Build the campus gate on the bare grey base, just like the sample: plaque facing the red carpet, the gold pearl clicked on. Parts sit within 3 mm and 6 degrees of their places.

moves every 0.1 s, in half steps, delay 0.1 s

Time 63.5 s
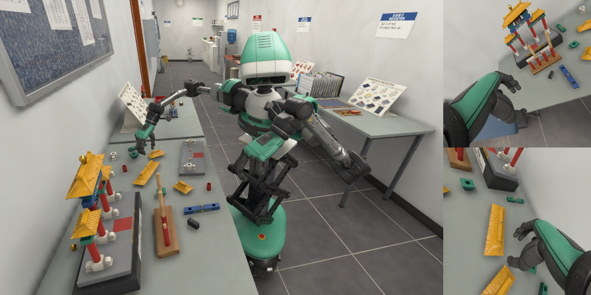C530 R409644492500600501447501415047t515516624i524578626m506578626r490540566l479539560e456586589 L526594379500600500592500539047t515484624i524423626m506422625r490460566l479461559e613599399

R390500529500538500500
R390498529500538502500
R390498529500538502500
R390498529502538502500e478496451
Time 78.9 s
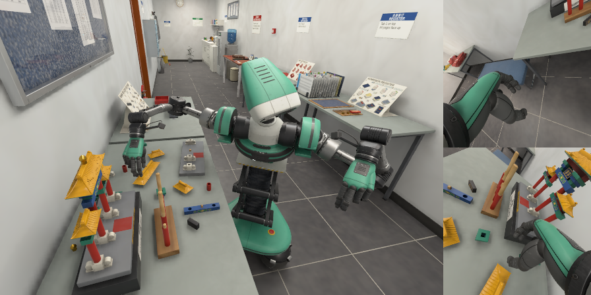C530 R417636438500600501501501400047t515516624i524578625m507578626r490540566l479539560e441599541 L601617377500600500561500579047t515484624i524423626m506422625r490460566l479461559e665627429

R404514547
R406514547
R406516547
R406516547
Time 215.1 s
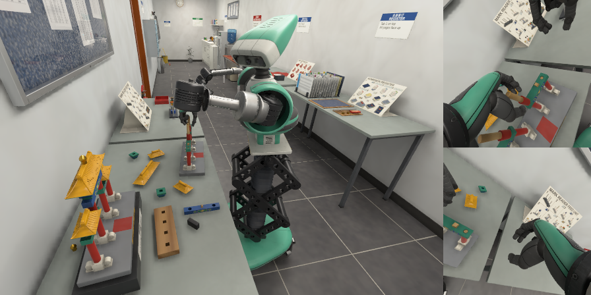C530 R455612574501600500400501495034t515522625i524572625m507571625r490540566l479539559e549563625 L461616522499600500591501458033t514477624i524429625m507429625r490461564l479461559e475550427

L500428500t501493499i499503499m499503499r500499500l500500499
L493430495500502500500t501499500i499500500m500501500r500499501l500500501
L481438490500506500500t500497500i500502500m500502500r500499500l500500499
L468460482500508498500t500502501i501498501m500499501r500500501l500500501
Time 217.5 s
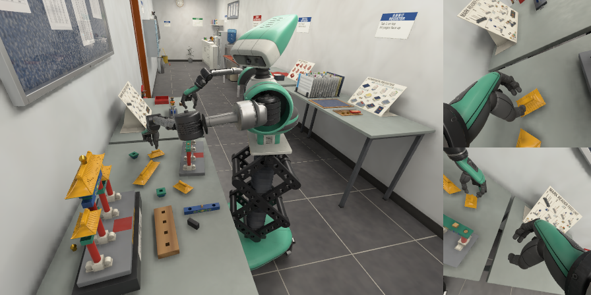C530 R455612574501600500400501495034t515522625i524572625m507571625r490540566l479539559e549563625 L413649514500600500557500418031t515476624i524430625m506430625r490460566l478461560e474578428

L500530504500500502500
L500538502
L500534500t500498500i500502500m500502500
L502526500t500499500i500499500m500501500
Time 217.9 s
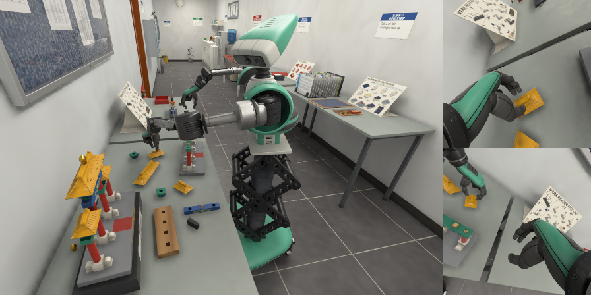C530 R455612574501600500400501495034t515522625i524572625m507571625r490540566l479539559e549563625 L412653514500600500557500418031t515476624i524430625m506430625r490460566l478461560e474580429

L502518500t500493499i500502500m500503499r500500498l501500498
Lt500498500i500503500m500503500r500500499l501500500
Lt500496500i500502500m500502500l500500499
L500500500t500501501m500500501r500500501l500500501
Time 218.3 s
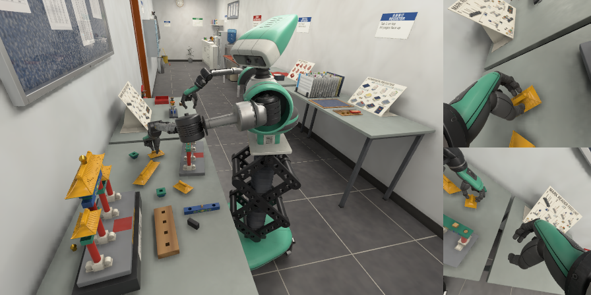C530 R455612574501600500400501495034t515522625i524572625m507571625r490540566l479539559e549563625 L413658514500600500557500418024t515471624i524432625m506433624r490460565l479461559e475582430

Lt500497500i500504500m500504500
Lt500497500m500504500
Lt500496500i500504500m500505500
Lt500497500i500504500m500504500
Lt500497500i500504500m500505500
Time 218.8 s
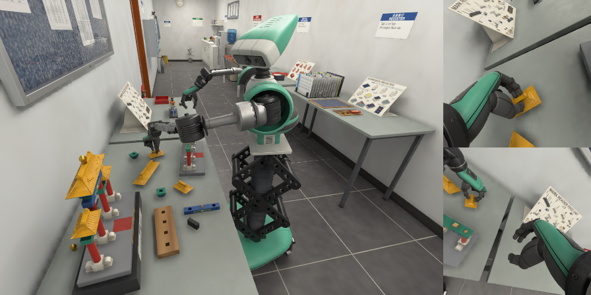C530 R455612574501600500400501495034t515522625i524572625m507571625r490540566l479539559e549563625 L413658514499600500557500418016t515468624i524437625m506437625r490460566l479461560e475582430

Lt500496500i500504500m500505500
Li500504500m500505500
Lt500501500i500504500m500499500
Lt500496499i500501500m500502499
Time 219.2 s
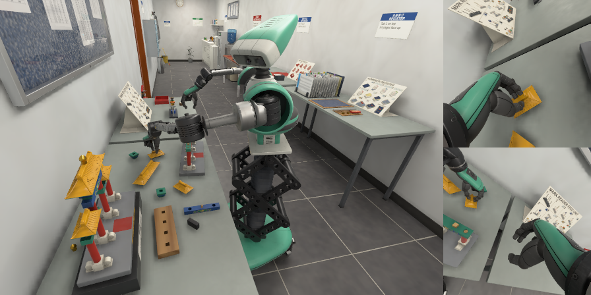C530 R455612574501600500400501495034t515522625i524572625m507571625r490540566l479539559e549563625 L413658514499600500557500418010t515466625i524441625m506442626r490460566l479461560e475582430

Lt501488496i499503498m500505497r500500498l500499498
Lt501482494i499505497m500508496r500500497l501500497
Lt501483494i498507497m499508496r500500497l501500497
Lr500500497l501500497
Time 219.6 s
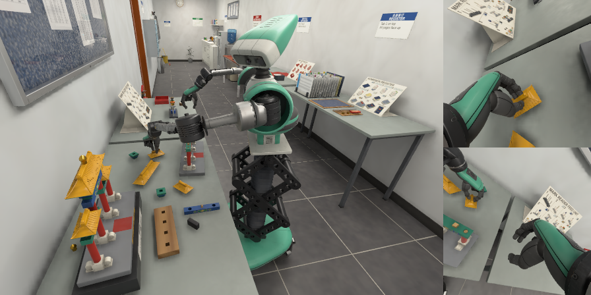C530 R455612574501600500400501495034t515522625i524572625m507571625r490540566l479539559e549563625 L413658514500600500557500418008t516465624i524442625m507443625r490460564l479461558e475582430

Lr500500497
Lr500500497l500500498
Lr500500497l500500498
hold
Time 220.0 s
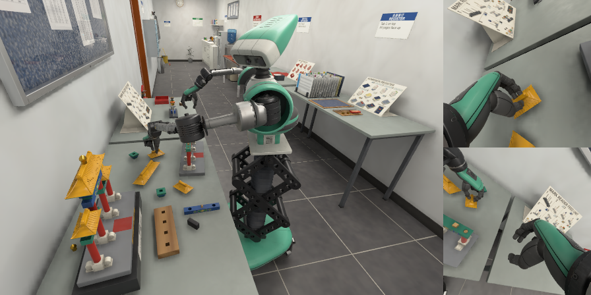C530 R455612574501600500400501495034t515522625i524572625m507571625r490540566l479539559e549563625 L413658514500600500557500418007t515464624i523441625m506443625r490460561l479461555e475582430

L502484498r500499497l500499498
L502460496500498500500
L508434487500490500500
L519418474498478500500r499499499l500499499
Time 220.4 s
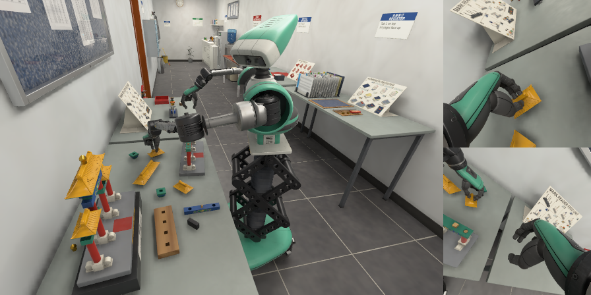C530 R455612574501600500400501495034t515522625i524572625m507571625r490540566l479539559e549563625 L413655514500600500558500418007t515464624i523441625m506443625r491459557l479460552e475580429

L529412461498468500500e507430444
L534412454500462500500
L536416450500462500500r500498499l500499499
L538418448500462498500
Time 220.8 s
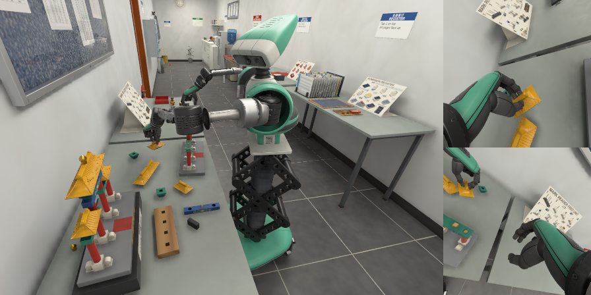C530 R455612574501600500400501495034t515522625i524572625m507571625r490540566l479539559e549563625 L417638507499600499573500431007t515464624i523441625m506443625r490458557l478459551e476568418

L539418446500462498500
L539418446498462498500e527452455
L538420448498462498500
L536424450498464498500
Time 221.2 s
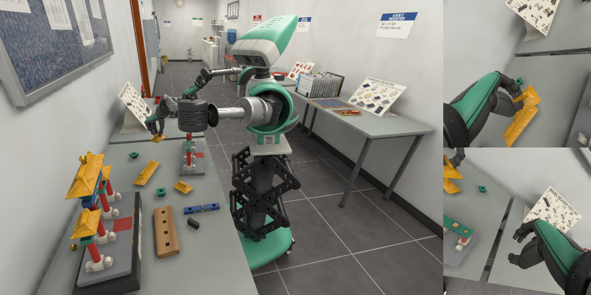C530 R455612574501600500400501495034t515522625i524572625m507571625r490540566l479539559e549563625 L425621496499600500588501453007t515464624i523441625m506443625r490457556l478458551e481559406

L531434455498468498500
L527444463498474500500
L519462474498482498500
hold
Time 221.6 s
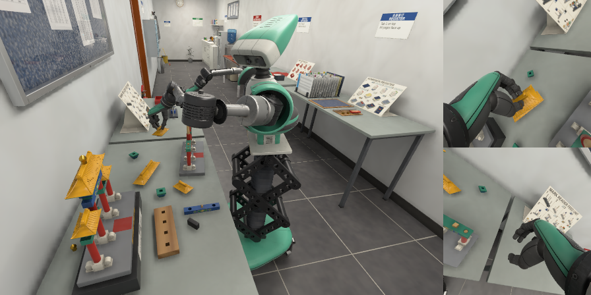C530 R455612574501600500400501495034t515522625i524572625m507571625r490540566l479539559e549563625 L431607487499600499597501474007t515464624i523441625m506443625r490457556l478458551e486553400

hold
hold
L500500500500500500500t500485495
hold
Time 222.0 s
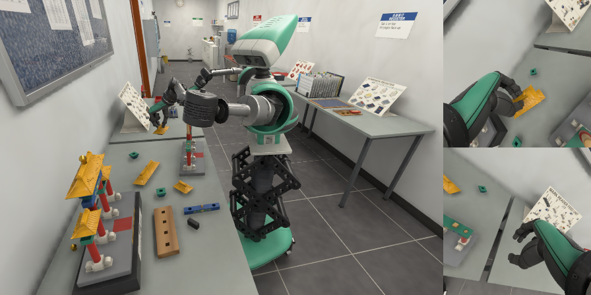C530 R455612574501600500400501495034t515522625i524572625m507571625r490540566l479539559e549563625 L432605485500600499597500478007t515464624i523441625m506443625r490457556l478458551e487552399

hold
B496499503
B485498514
B469495530
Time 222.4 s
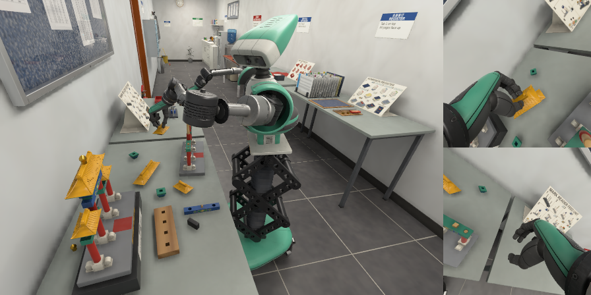C530 R455612573501600500400501494034t515522625i524572625m507571625r490540566l479539559e549563625 L432605485500600499598500478007t515464624i523442625m506443625r490457556l478458551e488552399

B455491545
B446488554
B443488557
B446489554
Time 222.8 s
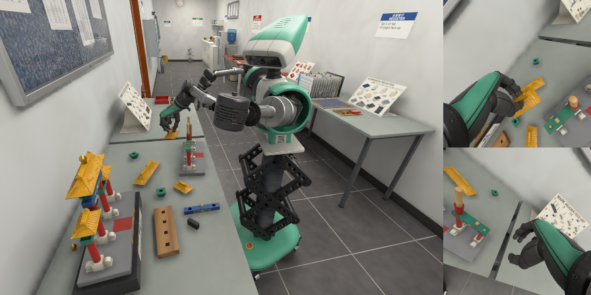C530 R463612564501600500401501483034t515522625i524572625m507571625r490540566l479539559e551563626 L451605474500600499599500489007t515464624i523442625m506443625r490457556l478458551e516552395

B454490547
B467493534
B483497518
hold
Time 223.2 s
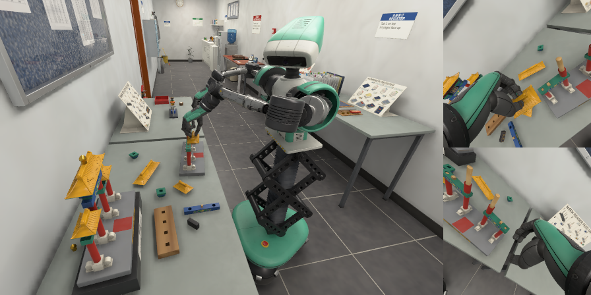C530 R475611555501600500405501470034t515522625i524572625m507571625r490540566l479539559e553563628 L475605464500600499600501502007t515464624i523442625m506443625r490457556l478458551e548552394

hold
hold
hold
hold
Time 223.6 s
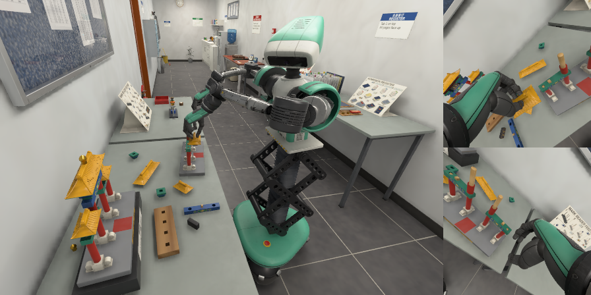C530 R474612554501600500405501469034t515522625i524572625m507571625r490540566l479539559e552563628 L475606463500600499600500503007t515464624i523442625m506443625r490457556l478458551e550552394

L491500527
L472508551500500502500
L459516574
L456520579498500504500
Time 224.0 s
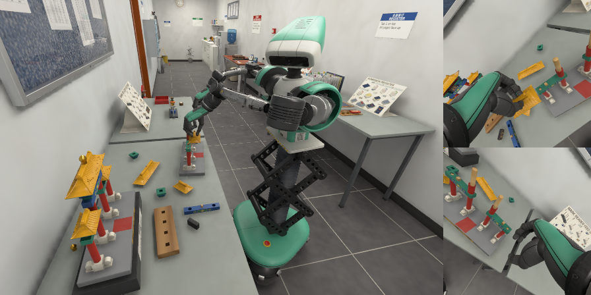C530 R475611554501600500405501469034t515522625i524572625m507571625r490540566l479539559e553563628 L473606468500600499600500503007t515464624i523442625m506443625r490457556l478458551e546552398

L463526574e448504562
L473532557e459508554
L484536532e476512531
L494534513
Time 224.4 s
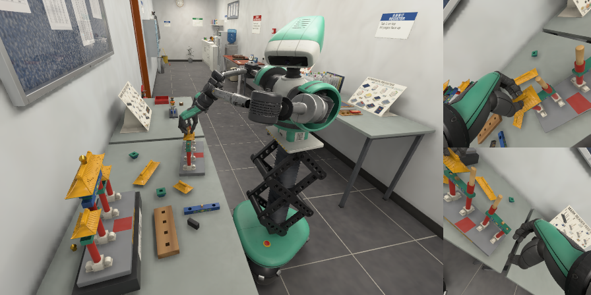C530 R475612555501600500405501469034t515522625i524572625m507571625r490540566l479539559e553563628 L466611483498600498600502503007t515464624i523442625m506443625r490457556l478458551e535553410

L498518502
L500508500
hold
hold
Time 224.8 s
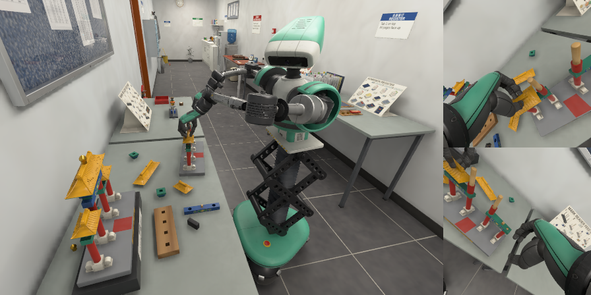C530 R475612554501600500405501469034t515522625i524572625m507571625r490540566l479539559e553563628 L465616484498600498600502503007t515464624i523442625m506443625r490457556l478458551e534555412

hold
hold
L500498498
hold
L500498498
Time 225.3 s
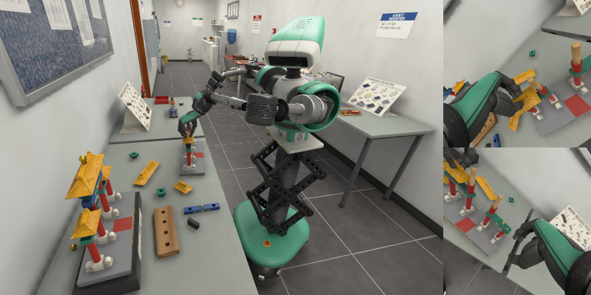C530 R475612554501600500405501469034t515522625i524572625m507571625r490540566l479539559e553563628 L465616484498600498600502503007t515464624i523442625m506443625r490457556l478458551e534555412

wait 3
L500502500
L498506500502500500500
L498510500
L498510498
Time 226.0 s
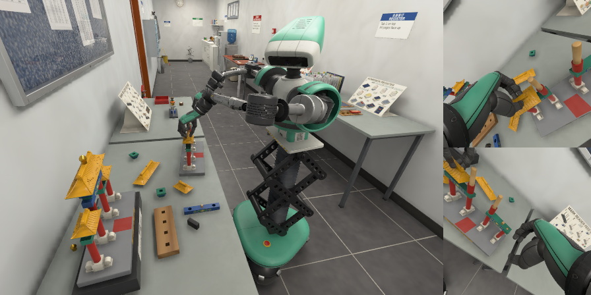C530 R475612554501600500405501469034t515522625i524572625m507571625r490540566l479539559e553563628 L464616484498600498600502503007t515464624i523442625m506443625r490457556l478458551e534556412

L500510500
L500510500
L500510500t499485495i500508498m500508497
L500510500
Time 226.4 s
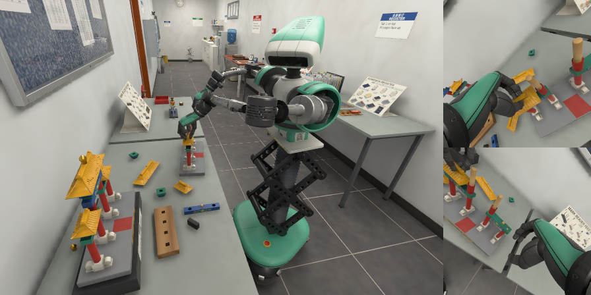C530 R475612554501600500405501469034t515522625i524572625m507571625r490540566l479539559e553563628 L464619484498600499600502503007t515464624i523442625m506443625r490457556l478458551e534557412

L500510500
hold
L502504500
hold
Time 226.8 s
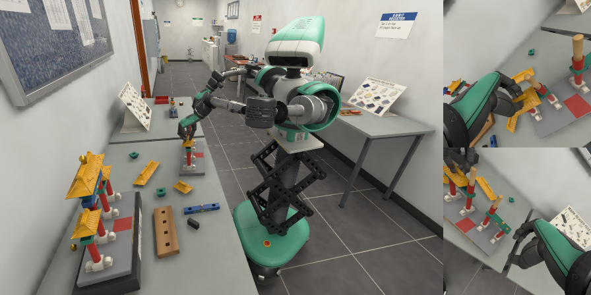C530 R475612554501600500405501469034t515522625i524572625m507571625r490540566l479539559e553563628 L464620484498600499600502503007t514465624i524443625m506442625r490457556l478458551e534558412

hold
L500500500
Lt501484494i498506497
R500500500
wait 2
Lt501492498i500503499m500504498
